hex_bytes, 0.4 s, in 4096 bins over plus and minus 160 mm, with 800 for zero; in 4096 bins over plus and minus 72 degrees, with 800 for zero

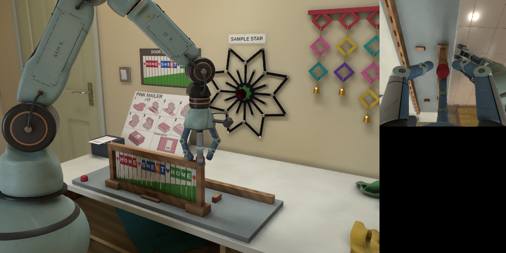R 25 328 955, 0 100 0, -88 0 -47, 44, tips 0 -30 146, 27 14 146, -26 15 146. Base. Camera 522, 0 24 97, 100 2 0

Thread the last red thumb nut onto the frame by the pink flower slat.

7B48326B87FF800739ADE8008008007FC7FA80D800800800800800800
